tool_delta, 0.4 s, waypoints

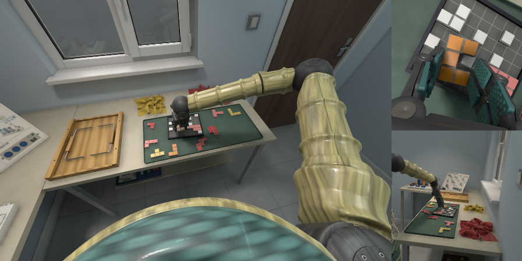R -92 626 593, -13 92 36, 94 0 34, 48. Camera 700, 0 75 66, 100 0 0

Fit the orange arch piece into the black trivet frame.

R538492516474500562490
